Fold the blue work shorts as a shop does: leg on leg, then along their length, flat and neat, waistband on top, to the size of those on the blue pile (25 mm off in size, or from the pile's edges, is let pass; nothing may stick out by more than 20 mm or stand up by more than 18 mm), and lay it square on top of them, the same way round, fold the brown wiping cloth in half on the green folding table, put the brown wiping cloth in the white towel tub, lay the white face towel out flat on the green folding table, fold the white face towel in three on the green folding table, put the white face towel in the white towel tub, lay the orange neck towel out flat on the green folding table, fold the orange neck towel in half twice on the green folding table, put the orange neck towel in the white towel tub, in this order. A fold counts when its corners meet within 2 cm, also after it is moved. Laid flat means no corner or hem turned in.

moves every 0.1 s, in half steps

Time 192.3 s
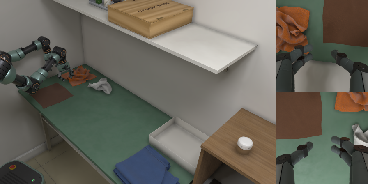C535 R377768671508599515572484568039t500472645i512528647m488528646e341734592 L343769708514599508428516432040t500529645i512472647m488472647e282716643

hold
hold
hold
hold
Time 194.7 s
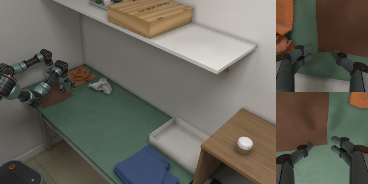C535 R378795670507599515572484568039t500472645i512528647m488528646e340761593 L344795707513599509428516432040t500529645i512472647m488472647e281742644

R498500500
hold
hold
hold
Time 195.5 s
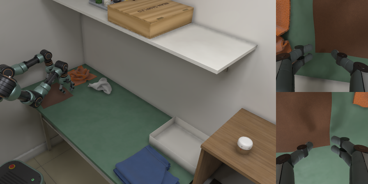C535 R377796669505599513573487567039t500472645i512528647m488528646e340761593 L343796706512599507428513432040t500529645i512472647m488472647e281743644

R482504488492502508500 L486502480490496508500
R482504488492502510500 L486504480490496508500
R486502492494502508500 L490502484492498506500
R490500492496502504500 L492500488
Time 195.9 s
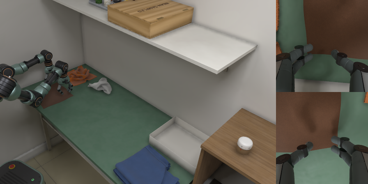C535 R373797667498600507575496566039t500472645i512528647m488528646e341760593 L340797702506600500429504429040t500529645i512472647m488472647e281742644

L494500494498500502500
L496500496
hold
hold
hold
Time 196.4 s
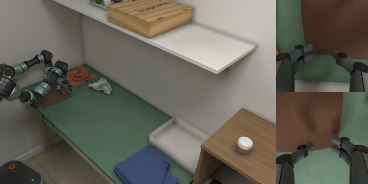C535 R373797666498600507575497566039t500472645i512528647m488528646e340761593 L340797701505600499429502429040t500529645i512472647m488472647e281742644

hold
R498500500
hold
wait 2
B504499500
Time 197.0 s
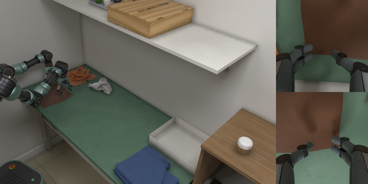C535 R373797667498600507575497566039t500472645i512528647m488528646e340760593 L340797701505600499429502429040t500529645i512472647m488472647e281742644

B513495500
R500498500500500502500 B523491500
B525490500
B517494500
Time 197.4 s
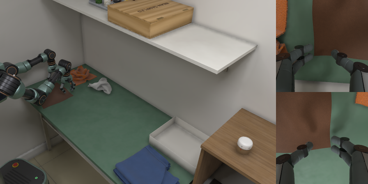C535 R379797672497600507575498566039t500472645i512528647m488528646e348760599 L347797706505600499429502429040t500529645i512472647m488472647e288741650

hold
hold
hold
hold
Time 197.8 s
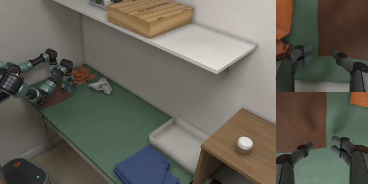C535 R379796672497600507575497566039t500472645i512528647m488528646e348761600 L347796707505600499430503429040t500529645i512472647m488472647e289742650

R506506504
hold
hold
hold
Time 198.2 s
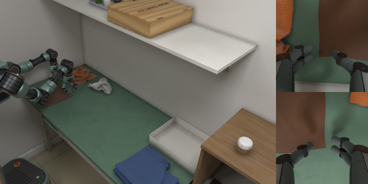C535 R381798673497600507575498566039t500472645i512528647m488528646e348760600 L348797708505600499429502429040t500529645i512472647m488472647e289742651

hold
hold
R500502500 L498502498
R500506498 L498504500
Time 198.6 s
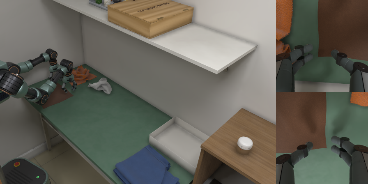C535 R380797673497600507575498566039t500472645i512528647m488528646e348760600 L348797707505600499429503429040t500529645i512472647m488472647e289742650

R498508498 L498508498
R498512498 L498510498
R498516496 L498516496
R498518496 L496518496
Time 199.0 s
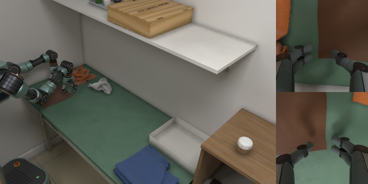C535 R380800673497600507575498566039t500472645i512528647m488528646e348761599 L348800707505600499429502429040t500529645i512472647m488472647e289742651

R498516498 L498516498
R498514498 L498514498
R498510496 L498510498
R498506498 L496506498
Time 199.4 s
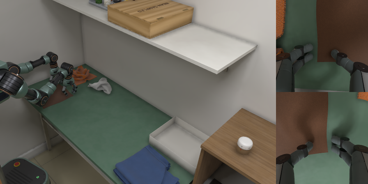C535 R380804673497600507575498566039t500472645i512528647m488528646e348762598 L348804707505600499429502429040t500529645i512472647m488472647e289742651

hold
hold
hold
R498498498t500505500i500494500m500495500 Lt500495500i500505500m500505500
L496500496
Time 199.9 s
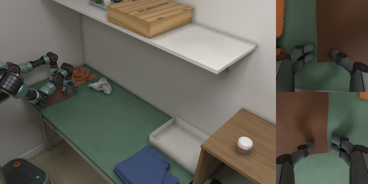C535 R380804672497600507575498566035t500473645i512525647m488526646e348762598 L347804707505600499429502429037t500528645i512474647m488474647e289742651

R496500498i500494500 Li500505500m500505500
R496500498t500505500i500494500m500495500 Lt500495500i500505500m500505500
R498498498t500505500i500494500m500495500 L498500498t500495500i500505500m500505500
R498498498t500505500i500494500m500495500 L498500498t500495500i500505500m500505500
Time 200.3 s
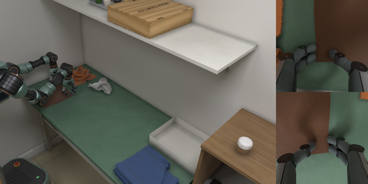C535 R380804672497600507575498566023t500479645i512518647m488520646e347762598 L347804706505600498429502429027t500524646i512480647m488480647e288743650

R498500498t500505500i500494500m500495500 L498500498t500499500i500505500m500505500
Rt500505500i500494500m500495500 L498500496i500505500m500505500
R498498496t500505500i500494500m500495500 L496500496i500505500m500505500
R496498496t500505500i500494500m500495500 Lt500501500i500505500m500506500
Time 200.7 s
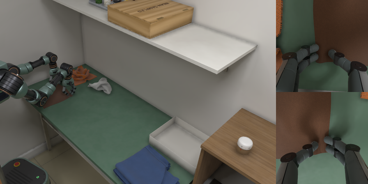C535 R379804672497600507575498566012t500484646i512512647m488515647e347763597 L347804706505600499429502429020t500523645i512486647m488485647e288744650

Rt500505500i500494500m500495500 L496500496i500505500m500506500
Rt500505500i500494500m500495500 Li500505500m500506500
R498498496t500505500i500494500m500495500 L496500496i500505500m500506500
Rt500506500i500494500m500495500 L496500496i500505500m500506499
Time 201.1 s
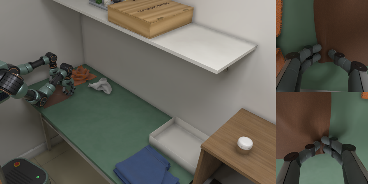C535 R379804672497600507575498566003t500488646i512507648m488510647e347763597 L347804706505600499429503429016t500523645i512490647m488490647e288744649

R496498496t500506500i500493499m500495500 L496500494i500505500m500507499
Rt500507499m500495500 L496500494i500506500m500507499
Rt500506499m500494500 Li500506500
Rt500507499m500494499 Lt500499500i500504499
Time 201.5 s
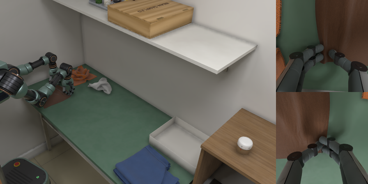C535 R379804671497600507575498566000t500493646i512502647m488506648e346763597 L346804706505600499429503429011t500523645i512495647m488496647e288745649

Rt500507496i500494497m500494497 Lt500487496i500509495m500508496
Rt500519489i500485492m500484492 Lt500476490i500517490m500516491
Rt500529481i500477486m500476486 Lt500470485i500522487m500521487
Rt500530479i500476485m500474485 Lm500519489
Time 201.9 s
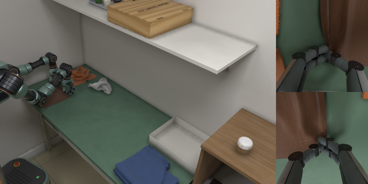C535 R379804671497600507575498566000t500498644i512498646m488504647e346763597 L346804706505600499429502429000t500513642i512505643m488503643e288745649

Ri500478486
R498500498t500525482 Lt500477488
hold
Rt500524484 Li500515491
Ri500482489 Lt500477487m500518489
hold
R500496498 L496494498
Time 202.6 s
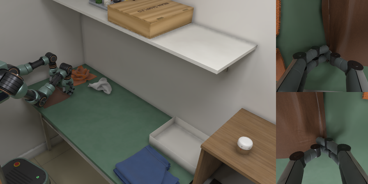C535 R378804671497600507575498566000t500501643i512495644m488504647e346763597 L346804706505600499430502429000t500513643i512506643m488504644e288745649

R500490498 L496488498
R498486496 L496486496
R496484496 L496484496i500515491
R496486496 L498484496
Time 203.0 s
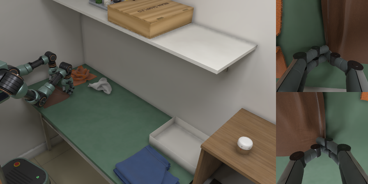C535 R378802671497600507575498566000t500501643i512496644m488504647e346763597 L345801705505600499430502429000t500513643i512506643m488504644e288746648

R496484498 L498484496
R498484498 L496486496
R498486498 L496486496i500515490m500518489
R498492498
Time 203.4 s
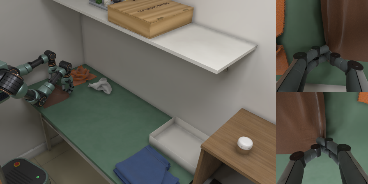C535 R378799671497600507575498566000t500501643i512496644m488504647e345763598 L345799705505600499430503429000t500513643i512506643m488504644e288746647

hold
hold
R498494498502500500500 L498492498500500498500
R498488496504500500500 L498488498
R498482496506500502500 L496482498498500496500
